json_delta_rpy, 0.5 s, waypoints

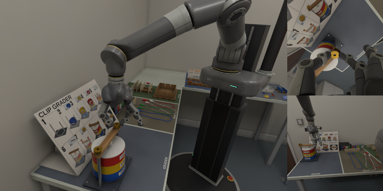R 657 -167 203, 0 0 -100, -92 39 0, 23, tips 0 -25 175, 30 95 177, 0 21 177, -30 94 176. Base. Camera 1002 323 601, -65 -64 -42, -72 69 5

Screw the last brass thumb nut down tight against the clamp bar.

{"arm": {"position": {"x": 0.4, "y": 0.5, "z": -0.8}, "rotation": {"roll": 0.0, "pitch": 0.2, "yaw": 34.2}, "grip": 0.20, "thumb": {"thumb_x": 0.0, "thumb_y": -3.6, "thumb_z": 0.0}, "index": {"index_x": 0.0, "index_y": 0.1, "index_z": -0.1}, "middle": {"middle_x": 0.0, "middle_y": 3.7, "middle_z": 0.1}, "ring": {"ring_x": 0.0, "ring_y": 1.7, "ring_z": -0.1}}, "base": {"forward": 0.3, "left": 0.0, "turn_left": 0.0}}
